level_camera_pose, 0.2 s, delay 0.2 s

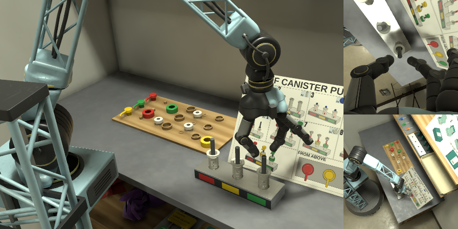R 187 617 914, 5 100 0, 96 -5 27, 31, tips 0 -28 176, 30 111 167, 0 26 178, -30 112 167. Camera 1637, -5 48 88, 100 10 0
R547654478505600500596495527031t500500500i500500500m500500500r500500500

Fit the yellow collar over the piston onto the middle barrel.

R533649490505600500596495527061t500485500i500513490m500515500r500512491
